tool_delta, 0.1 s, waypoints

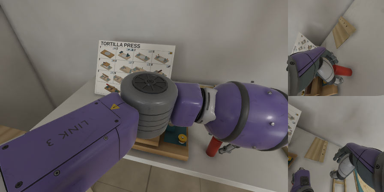R 344 124 263, 0 100 0, 50 0 87, 37, tips 15 21 124, 24 72 125, 6 73 125, -10 40 66. L 242 371 258, -34 94 1, -4 0 -100, 50, tips 15 -14 125, 24 -79 125, 7 -79 126, -10 -40 66. Base. Camera 445, 0 59 81, 100 0 0

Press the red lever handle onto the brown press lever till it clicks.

R500500500500500500499t500501500i501499500m500500500r500500500 L500500500500500501484t500491500i500508500m500509500r500500499 B500500500
